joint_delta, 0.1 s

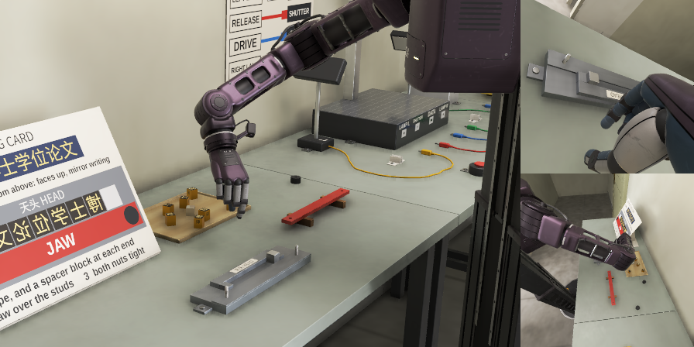R joints 48 48 -77 85 103 -61 -87, 402 -157 881, 0 0 -100, -31 95 0, 15, tips 13 20 104, 13 59 105, 6 37 62, -8 34 55, -18 32 50. Torso joints 802. Base. Camera 489 1350 1448, -8 -95 -31, -100 8 3

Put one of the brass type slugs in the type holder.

R483532538429544552527501t500500500i500499500m500500500r500500500l500500500 B500500500
